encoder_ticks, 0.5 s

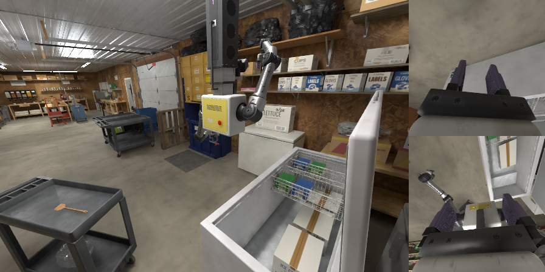R joints 151 2 -118 49 151 -115 45, 448 -35 1178, 0 0 -100, 0 -100 0, 94. L joints 1 28 18 90 27 -100 47, 388 521 394, 0 0 -100, 89 -46 0, 42. Torso joints 608. Base. Camera -857 -856 1072, 58 75 -32, 78 -63 -4
3767,2076,700,2605,3763,738,2555,94,2065,2366,2251,3071,2350,913,2581,42,608,0,0,2048

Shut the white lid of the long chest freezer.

3767,2076,700,2606,3763,738,2555,94,2063,2366,2252,3072,2350,913,2581,42,608,106,8,1935
